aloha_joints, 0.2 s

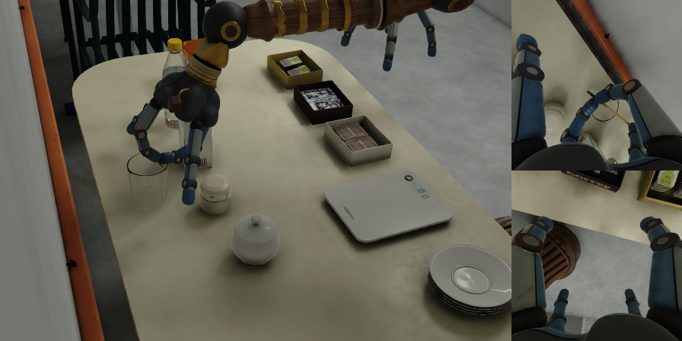R joints 29 41 -85 97 41 -98 137, 587 6 124, 1 2 -100, 25 -97 -1, 195, tips 0 -110 179, 109 0 179, 0 109 179, -109 0 179. L joints 13 48 39 46 -37 -57 -162, 835 714 132, 29 42 -86, 49 70 51, 0, tips 0 9 162, 131 0 170, 0 -10 162, -122 0 174. Torso joints 485. Camera 276 1533 847, 32 -73 -60, -91 -42 3
[0.226, 0.837, 0.678, 0.806, -0.643, -1.001, -2.823, 0.00, 0.000, 0.009, 0.162, 0.131, 0.000, 0.170, 0.000, -0.010, 0.162, -0.122, 0.000, 0.174, 0.512, 0.718, -1.483, 1.699, 0.722, -1.704, 2.398, 1.00, 0.000, -0.110, 0.179, 0.109, 0.000, 0.179, 0.000, 0.109, 0.179, -0.109, 0.000, 0.179, 0.485]

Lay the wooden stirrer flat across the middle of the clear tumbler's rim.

[0.251, 0.841, 0.663, 0.731, -0.658, -0.945, -2.796, 0.00, 0.000, 0.006, 0.160, 0.132, 0.000, 0.168, -0.001, -0.006, 0.160, -0.122, 0.000, 0.174, 0.512, 0.718, -1.483, 1.699, 0.722, -1.704, 2.398, 1.00, 0.000, -0.110, 0.179, 0.109, 0.000, 0.179, 0.000, 0.109, 0.179, -0.109, 0.000, 0.179, 0.485]
